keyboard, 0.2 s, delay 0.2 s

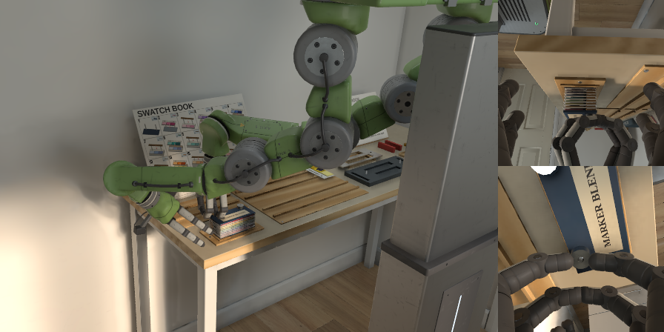R -79 660 1204, -7 100 -3, 36 0 -93, 13, tips 19 -14 130, 18 15 130, -18 5 130, -18 -5 130. L -128 652 1136, 57 70 43, -61 0 80, 126, tips 19 72 147, 18 -72 147, -18 -71 147, -18 71 147. Base. Camera 711, 2 39 92, 100 -4 0

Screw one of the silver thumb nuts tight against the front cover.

R> w4 e11 x13
